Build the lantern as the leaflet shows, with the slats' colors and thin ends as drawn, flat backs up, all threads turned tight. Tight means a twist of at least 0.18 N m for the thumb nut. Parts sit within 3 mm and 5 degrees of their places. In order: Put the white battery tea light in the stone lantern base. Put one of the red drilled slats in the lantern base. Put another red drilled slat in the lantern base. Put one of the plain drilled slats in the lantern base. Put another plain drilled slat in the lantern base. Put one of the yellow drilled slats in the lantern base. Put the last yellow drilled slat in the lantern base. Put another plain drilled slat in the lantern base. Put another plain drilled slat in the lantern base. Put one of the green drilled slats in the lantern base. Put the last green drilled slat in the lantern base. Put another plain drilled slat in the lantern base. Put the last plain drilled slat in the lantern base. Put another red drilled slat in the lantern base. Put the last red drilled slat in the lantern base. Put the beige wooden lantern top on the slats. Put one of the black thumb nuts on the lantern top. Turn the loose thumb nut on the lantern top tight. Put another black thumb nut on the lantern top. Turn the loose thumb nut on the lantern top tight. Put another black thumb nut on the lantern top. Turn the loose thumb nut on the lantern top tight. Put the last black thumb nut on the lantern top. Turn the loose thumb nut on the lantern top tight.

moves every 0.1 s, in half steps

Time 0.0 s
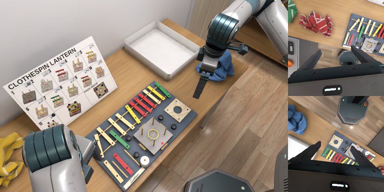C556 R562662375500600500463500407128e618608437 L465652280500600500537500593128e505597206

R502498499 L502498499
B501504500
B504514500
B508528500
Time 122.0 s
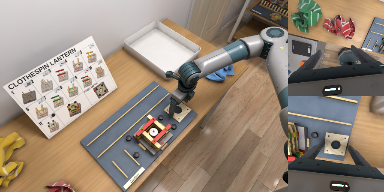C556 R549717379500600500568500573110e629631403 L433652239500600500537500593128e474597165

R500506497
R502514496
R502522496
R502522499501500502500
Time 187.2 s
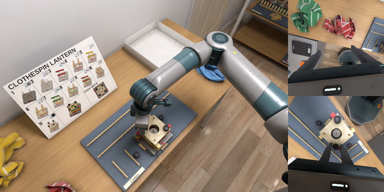C556 R504699342500600500492500400035e573631393 L433652239500600500537500593128e474597165

R503498500500440500466
R502498499500514500500e493492498
R502498499502578499500
R502498499502622499500
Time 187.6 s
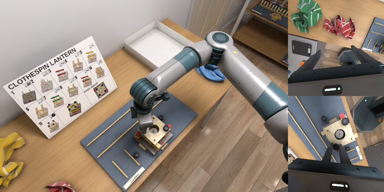C556 R505699342500600499511499401026e573630393 L433652239500600500537500593128e474597165

R502498499502638499500
R502498499502642499500
R502498499502642499500
R502498499502642499500e493496498
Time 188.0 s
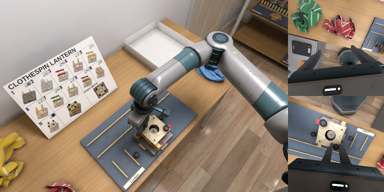C556 R504699342500600499444499417026e573631393 L433652239500600500537500593128e474597165

R503498500502642499500
R503498500502642499500
R503498500502642499500
R503498500502642499500
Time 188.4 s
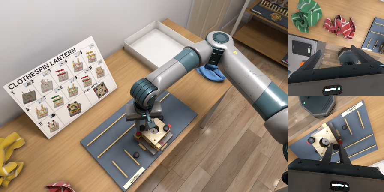C556 R504699342500600499400500496026e573630393 L433652239500600500537500593128e474597165

R503498500500642497500
R503498500500642497500e492498496
R503498500500640497500
R503498500500640497500
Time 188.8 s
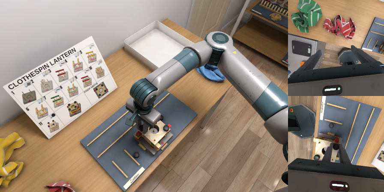C556 R504699342500600500429500571026e573630393 L433652239500600500537500593128e474597165

R504498499500642497500
R504498499500642497500e497498500
R504498499500642500500
R504498499500642500500
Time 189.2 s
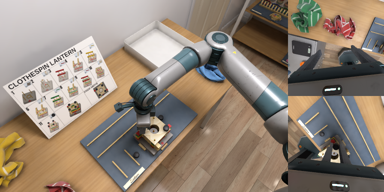C556 R504699342500600499494501600026e573630393 L433652239500600500537500593128e474597165

R504498499502642499500
R504498499500642497500
R504498499500642497500e492500496
R504498499500642497500
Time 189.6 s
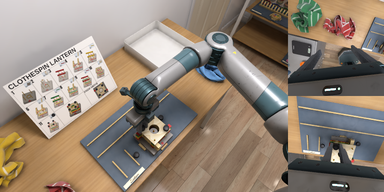C556 R504699342500600499577501564026e573631393 L433652239500600500537500593128e474597165

R503498497502642499500
R503498497502640499500
R503498497500640497500e492498496
R503498497500640497500
